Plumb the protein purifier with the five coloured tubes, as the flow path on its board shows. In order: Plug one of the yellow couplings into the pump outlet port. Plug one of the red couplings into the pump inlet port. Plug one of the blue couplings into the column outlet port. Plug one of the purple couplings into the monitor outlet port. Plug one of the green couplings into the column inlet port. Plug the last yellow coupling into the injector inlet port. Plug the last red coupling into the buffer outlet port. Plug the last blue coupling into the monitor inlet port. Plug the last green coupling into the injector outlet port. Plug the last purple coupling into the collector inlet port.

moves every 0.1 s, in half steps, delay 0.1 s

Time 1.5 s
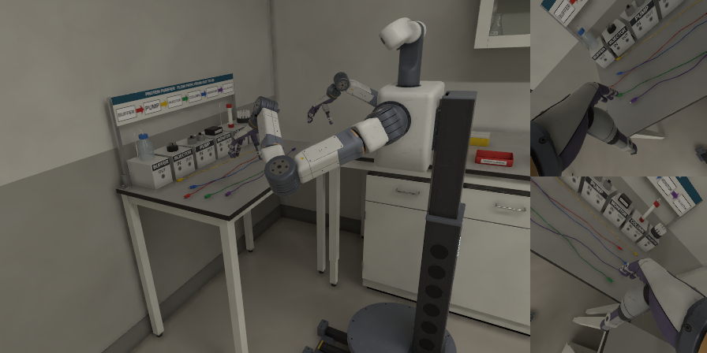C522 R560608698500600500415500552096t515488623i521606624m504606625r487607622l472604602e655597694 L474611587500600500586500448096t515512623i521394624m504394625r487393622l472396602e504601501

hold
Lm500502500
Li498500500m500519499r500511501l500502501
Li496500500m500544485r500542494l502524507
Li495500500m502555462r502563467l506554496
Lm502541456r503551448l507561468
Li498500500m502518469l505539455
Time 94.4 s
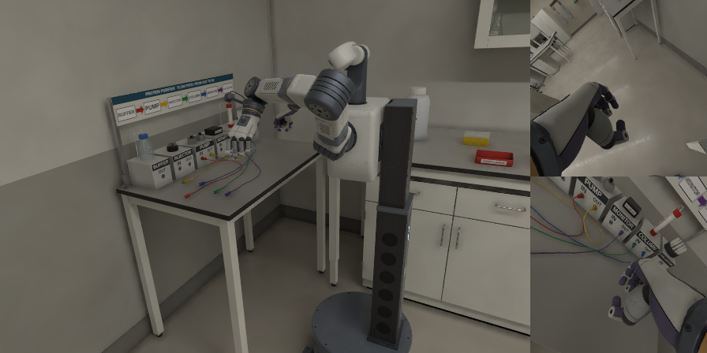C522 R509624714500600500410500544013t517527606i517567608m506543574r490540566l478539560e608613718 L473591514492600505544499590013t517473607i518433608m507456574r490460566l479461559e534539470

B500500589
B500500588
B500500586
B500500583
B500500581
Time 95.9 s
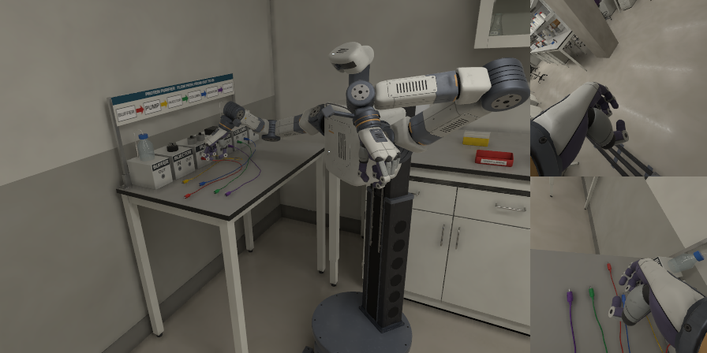C522 R436624612500600500407500463013t517527606i517567608m506543574r490540566l478539560e498613686 L558591450492600497463499593013t517473607i518433608m507456574r490460566l479461560e634539466

B500500549
B500500545
B500500542
B500500537
B500500533
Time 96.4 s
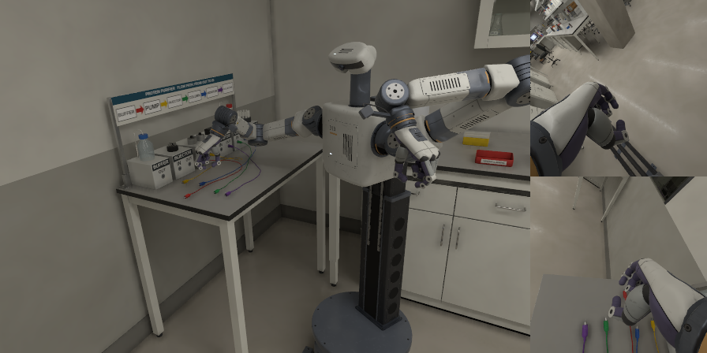C522 R433624586500600500414500449013t517527606i517567608m506543574r490540566l478539560e481613669 L580591446492600496449499586013t517473607i518433608m507456574r490460566l479461560e652539475

B500500528
B500500524
B500500520
B500500515
B500500511
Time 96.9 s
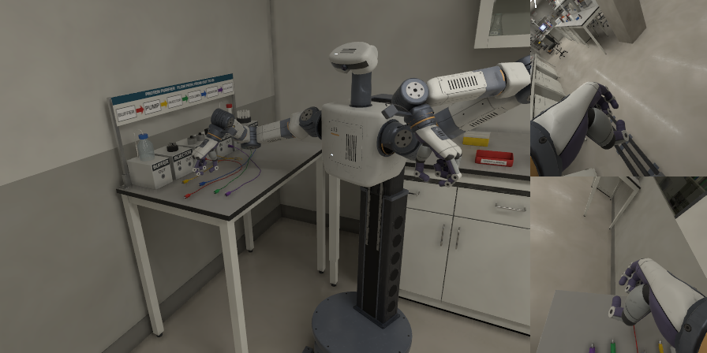C522 R433624572500600500419500441013t517527606i517567608m506543574r490540566l478539560e473613658 L592591446493600495441499581013t517473607i518433608m507456574r490460566l479461560e662539482

B500500507
hold
hold
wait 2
R493504504499506498500
R478514517499516496500e505484517
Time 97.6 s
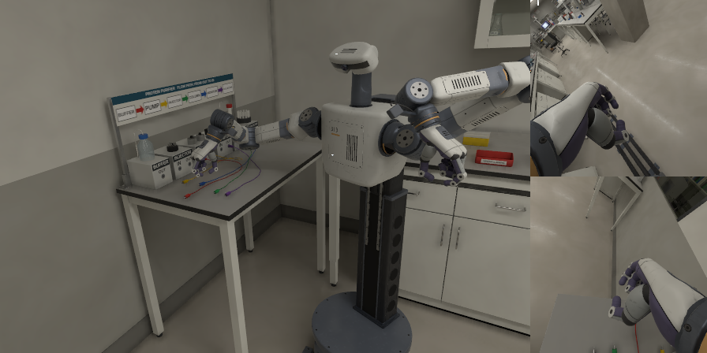C522 R433624570500600500420500440013t517527606i517567608m506543574r490540566l478539560e471613656 L595591446493600495440500580013t517473607i518433608m507456574r490460566l479461560e665538483

R458528535496530493500e512468536
R436540560493546492500e519448551
R419550588491560490500e529438563
R406554621489572491500e535432565
R401556654488582495500e545422570
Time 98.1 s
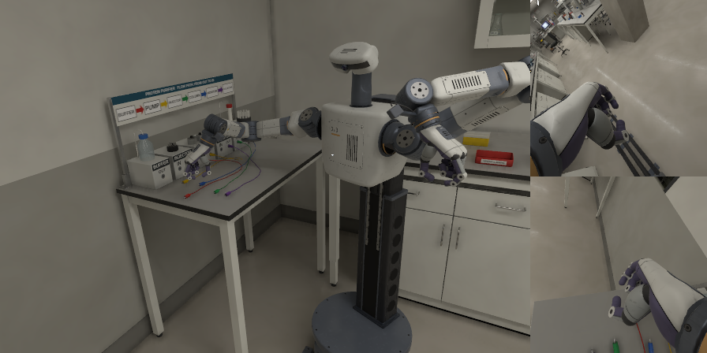C522 R422631580505600496407503465013t517527606i517567608m506543574r490540566l478539560e475605664 L595591446493600495440499580013t517473607i518433608m507456574r490460566l479461560e665539483

R405550682485586500500
R416538706485586506500
R435526713486580508500e562430557
R453514699487570512500e557440546
R472506669491556511500e549454534
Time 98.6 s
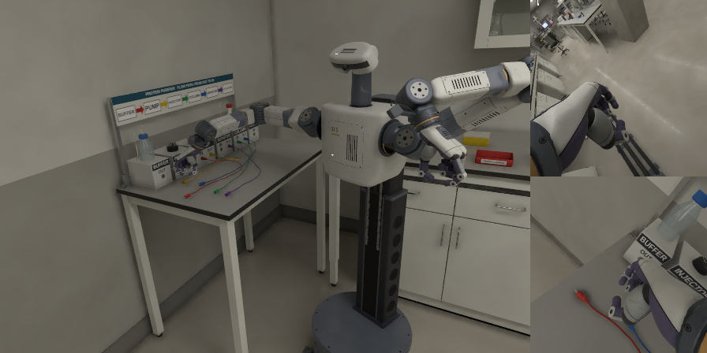C522 R401642623498598482405504531013t517527606i517567608m506543574r490540566l478539560e487587680 L595591446493600495440499580013t517473607i518433608m507456574r490460566l479461560e665539483

R486500623495540510500e538470524
R495500570498522507500
R497500526
hold
hold
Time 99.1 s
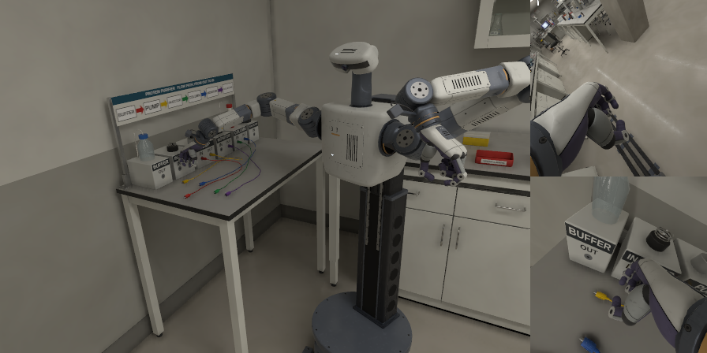C522 R396642649485596479419500558013t517527606i517567608m506543574r490540566l478539560e496580685 L595591446493600495440499580013t517473607i518433608m507456574r490460566l479461560e665538483

R500500500
R500500500
R499508498
R496518493
R492538486
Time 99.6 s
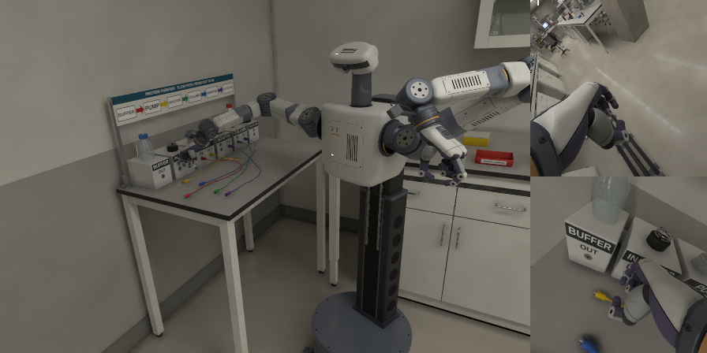C522 R396643649485597479419500558013t517527606i517567608m506543574r490540566l478539560e495580685 L595591446493600495440499580013t517473607i518433608m507456574r490460566l479461560e665538483

R488556481499502498500
R488570479
R489572482
R493560490
R498540494
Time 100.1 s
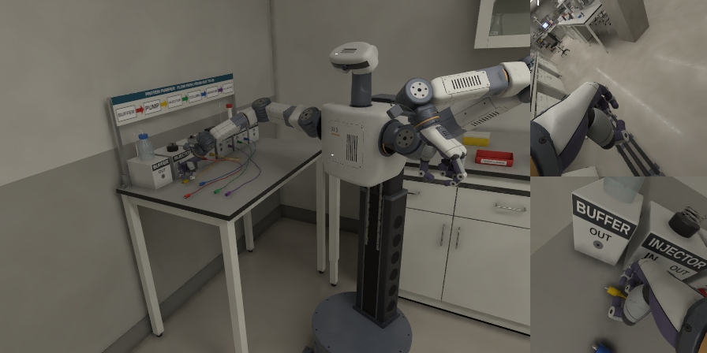C522 R393657645485597479419501559013t517527606i517567608m506543574r490540566l478539560e490586682 L595591446493600495440500580013t517473607i518433608m507456574r490460566l479461560e665538483

R501522498
hold
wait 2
R500500500
R500496500t501499501i500500501
hold
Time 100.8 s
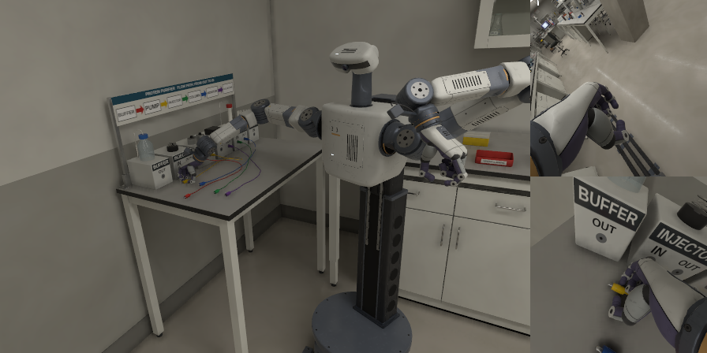C522 R393660644485597479419500559012t517528606i517567607m506543574r490540566l478539560e488587681 L595591446493600495440499580013t517473607i518433608m507456574r490460566l479461560e665538483

R500498500
R500500500
hold
Rt499500500
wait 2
Rt500505500i500494500
hold
Ri501494500
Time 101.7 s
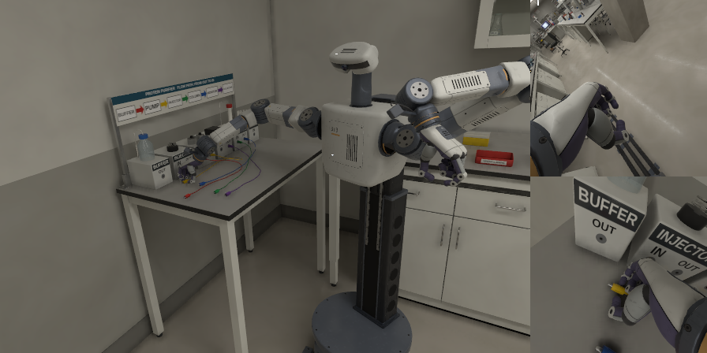C522 R393660644485597479419500559012t517528607i517566608m506543574r490540566l478539560e489587681 L595591446493600495440499580013t517473607i518433608m507456574r490460566l479461560e665538483

Ri501494500
Rt500501500i501494500
Rt500502500i500494500
Rt501504497i501495496m500500499r500500499l501500499
Rt502516491i503485489m500500497r500500497l501500497
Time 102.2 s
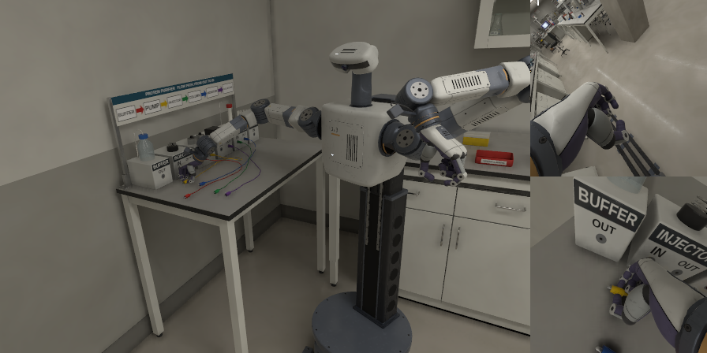C522 R393660644485597479419500559004t517532607i518557609m506543574r490540566l478539560e489587681 L595591446493600495440499580013t517473607i518433608m507456574r490460566l479461560e665538483

Rt504526482i506477480
Rt504527481i506476479m500500497r500500497l501500497
R500492500t504528481i506474480m500500497r500500497l501500497
R500478500m500500497
R503462497498508499500m500500497r500500497l500500498
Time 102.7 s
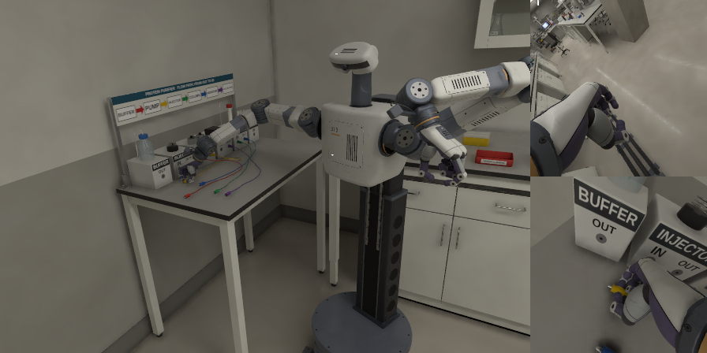C522 R393660644485597479419501559000t518535605i519556607m506543570r490540562l479539556e489587681 L595591446493600495440500580013t517473607i518433608m507456574r490460566l479461560e665538483

R507456496495520497500i507473478m500500497r500500497l500500498
R509458495491538492500
R509466495487554489500m500500497r500501497l500501498
R508472493484566488500
R509476495483570486500
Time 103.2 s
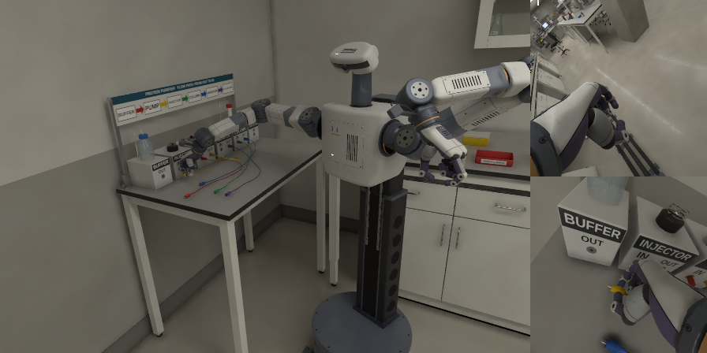C522 R395651644484596477434507575000t518536605i519557608m506543566r490540558l479539553e488587680 L595591446493600495440499580013t517473607i518433608m507456574r490460566l479461560e665538483

R511476495483570486500m500501498r500501499l500501499
R513478496482568489500
R516480499481568493500
R521488507480568497500m500501499r499501499l500501499
R522498512480568502500
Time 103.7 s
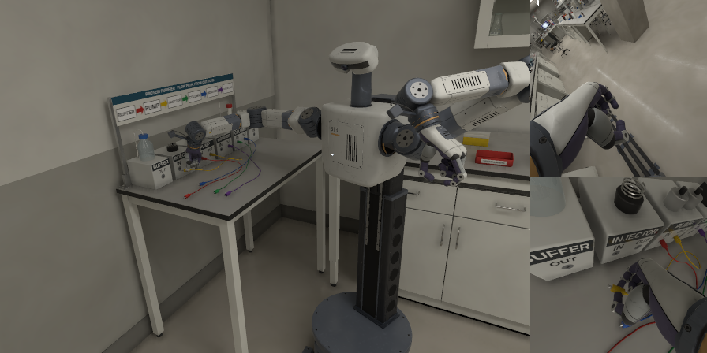C522 R398645643478594473487524596000t518536605i519557608m506544563r490541557l478541551e482593675 L595591446493600495440500580013t517473607i518433608m507456574r490460566l479461560e665538483

R520508517478570502500
R516514518480566502500
R513516515482558501500
R512518513488544501500
R511520516492526500500
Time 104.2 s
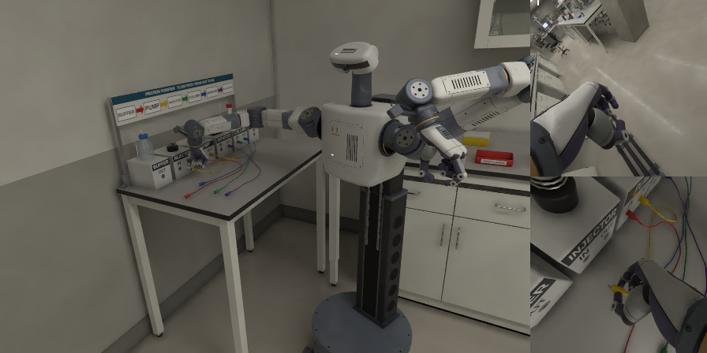C522 R401646646462589474537540584000t518536605i519557608m506545562r490542556l478542551e482592675 L595591446493600495440500580013t517473607i518433608m507456574r490460566l479461560e665538483

R510518514496512501500
R505510509498504501500
hold
hold
hold
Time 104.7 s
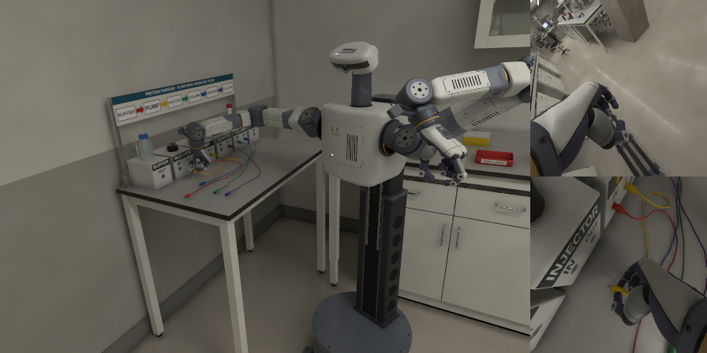C522 R403650649458588476547544577000t518536605i519557608m506545562r490542556l478542551e484591677 L595591446493600495440499580013t517473607i518433608m507456574r490460566l479461560e665538483

hold
R495500504
R488500508
R475500515
R465500523500502500500
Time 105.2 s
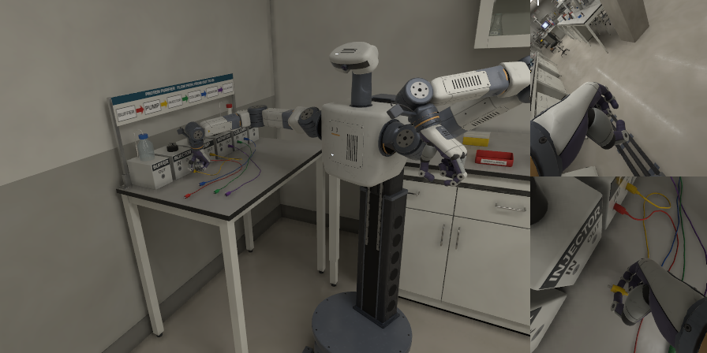C522 R402649649458588476547544577000t518536605i519557608m506545562r490542556l478542551e483592676 L595591446493600495440499580013t517473607i518433608m507456574r490460566l479461560e665538483

R456500529
R453500532
R458500527500502500500
R466500520
R479500512
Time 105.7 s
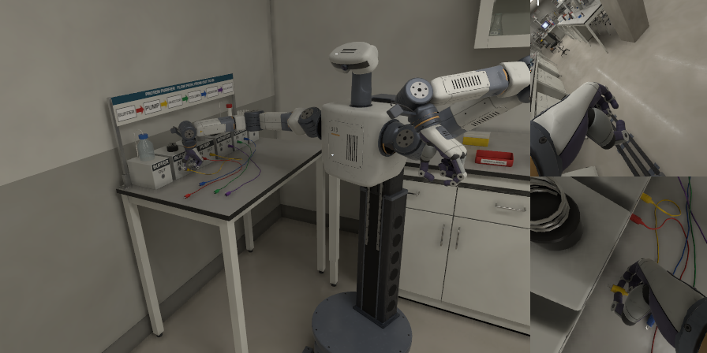C522 R392650655459588476548544576000t518536605i519557608m506545562r490542556l478542551e479596671 L595591446493600495440500580013t517473607i518433608m507456574r490460566l479461560e665538483

R486500508
R490500507499502498500
R490500507499506498500
R491500505499510496500
R490500507499510496500
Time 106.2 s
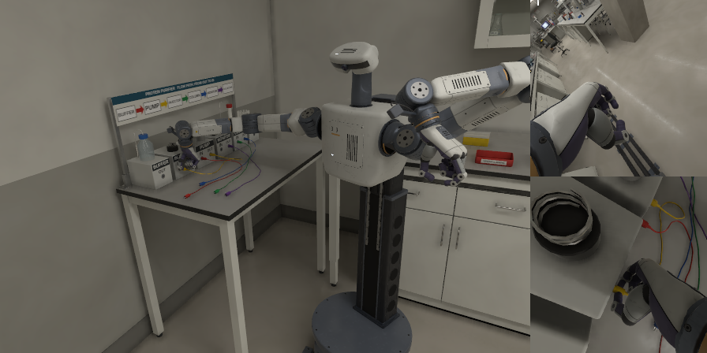C522 R388649658459588476550544575000t517536605i519557608m506545562r490542556l478542551e476598667 L595591446493600495440499580013t517473607i518433608m507456574r490460566l479461560e665538483

R492502507499508496500
R493502506
hold
hold
R490502507498506499500e488494489
